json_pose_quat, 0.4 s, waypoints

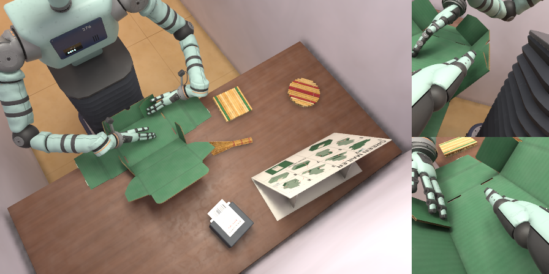R 369 15 808, -66 44 -61, 70 64 -31, 25, tips 46 87 63, 23 121 81, 11 129 86. L 290 166 810, -81 -33 -49, -42 91 7, 25, tips 47 -88 62, 23 -120 81, 4 -130 84. Base. Camera 959 -75 2051, -29 23 -93, 56 83 3
{"right": {"position": [0.369, 0.015, 0.808], "rotation": [0.442, -0.423, -0.790, -0.041], "gripper": 0.025, "thumb": [0.046, 0.087, 0.063], "index": [0.023, 0.121, 0.081], "middle": [0.011, 0.129, 0.086]}, "left": {"position": [0.290, 0.166, 0.810], "rotation": [0.499, 0.202, -0.839, 0.079], "gripper": 0.025, "thumb": [0.047, -0.088, 0.062], "index": [0.023, -0.120, 0.081], "middle": [0.004, -0.130, 0.084]}, "base": [0.000, 0.000, 0.000]}

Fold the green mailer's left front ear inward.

{"right": {"position": [0.366, 0.013, 0.800], "rotation": [0.455, -0.432, -0.779, -0.012], "gripper": 0.010, "thumb": [0.047, 0.087, 0.063], "middle": [-0.018, 0.109, 0.098]}, "left": {"position": [0.301, 0.183, 0.823], "rotation": [0.500, 0.272, -0.814, 0.119], "index": [0.022, -0.121, 0.081], "middle": [0.003, -0.129, 0.086]}, "base": [0.000, 0.000, 0.001]}
